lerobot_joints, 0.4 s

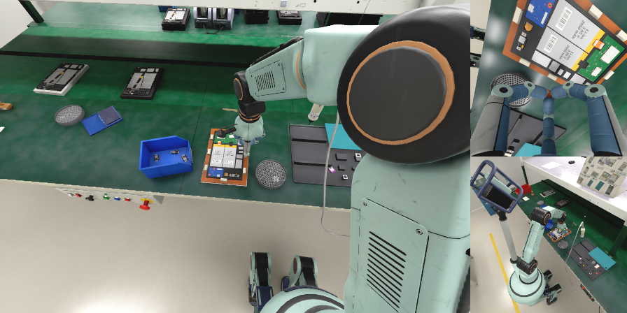R joints -25 22 99 -6 49 29, 436 208 88, 0 0 -100, 100 -1 0, 9, tips 0 -12 132, 11 6 132, -10 6 132. Torso joints 160. Base. Head 5 58. Camera 50 216 636, 53 5 -85, 9 -100 0
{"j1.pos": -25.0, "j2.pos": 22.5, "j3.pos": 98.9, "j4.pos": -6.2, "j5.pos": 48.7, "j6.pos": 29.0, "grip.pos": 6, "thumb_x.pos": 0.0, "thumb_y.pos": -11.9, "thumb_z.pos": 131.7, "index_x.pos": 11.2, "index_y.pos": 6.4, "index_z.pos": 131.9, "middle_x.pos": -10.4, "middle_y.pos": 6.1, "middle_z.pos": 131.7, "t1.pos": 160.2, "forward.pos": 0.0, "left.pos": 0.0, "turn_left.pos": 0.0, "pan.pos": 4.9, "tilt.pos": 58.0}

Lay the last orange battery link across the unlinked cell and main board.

{"j1.pos": -27.9, "j2.pos": 35.3, "j3.pos": 84.3, "j4.pos": -6.5, "j5.pos": 50.1, "j6.pos": 31.9, "grip.pos": 0, "thumb_x.pos": 0.0, "thumb_y.pos": -11.3, "thumb_z.pos": 131.4, "index_x.pos": 8.1, "index_y.pos": 5.3, "index_z.pos": 129.8, "middle_x.pos": -5.7, "middle_y.pos": 5.9, "middle_z.pos": 129.5, "t1.pos": 160.2, "forward.pos": 0.0, "left.pos": 0.1, "turn_left.pos": 0.0, "pan.pos": 4.9, "tilt.pos": 58.0}
